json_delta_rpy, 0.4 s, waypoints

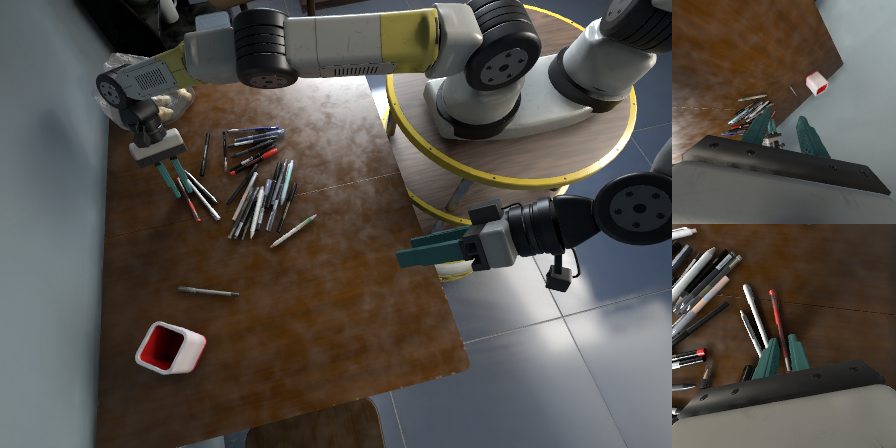R 22 -844 768, 47 4 -88, 31 -94 12, 19. L 395 -396 1027, -22 -74 -63, 45 -65 61, 45. Camera 530 -534 1518, -39 6 -92, 23 97 -3

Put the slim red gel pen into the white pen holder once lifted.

{"right": {"position": {"x": -0.3, "y": -0.5, "z": -1.0}, "rotation": {"roll": 0.0, "pitch": 0.5, "yaw": 0.0}, "grip": 0.00}, "left": {"position": {"x": -0.1, "y": 0.0, "z": 0.0}}}
